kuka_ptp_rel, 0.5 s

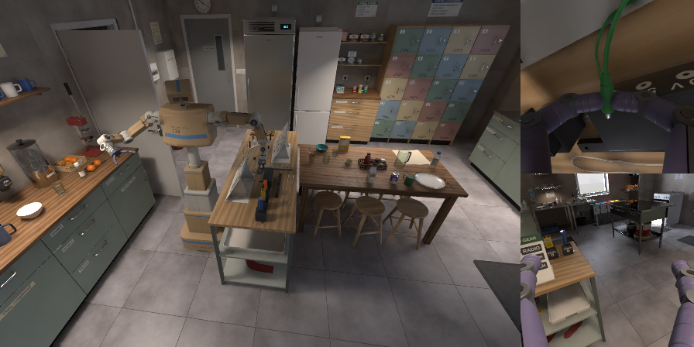R joints 20 53 8 88 -71 37 136, 441 -312 439, 44 89 -7, 89 -45 -13, 126, tips 0 -74 146, 0 74 147. L joints -12 96 -86 87 25 14 71, 85 614 99, 28 -11 -95, -87 39 -30, 5, tips 0 11 129, 0 -11 130. Torso joints 717. Base. Camera 1794 831 1324, -81 -10 -58, -11 99 -2

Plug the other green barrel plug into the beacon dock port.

R: PTP_REL {A1 -0.11, A2 0.01, A3 0.12, A4 0.09, A5 0.00, A6 0.01, A7 0.03}
L: PTP_REL {A1 11.21, A2 -6.88, A3 15.25, A4 -3.76, A5 -22.96, A6 -3.45, A7 12.74}
L: GRIP(0.0)
L: SET_thumb({thumb_x 0.0, thumb_y -1.2, thumb_z -0.5})
L: SET_index({index_x 0.0, index_y 1.1, index_z -0.8})
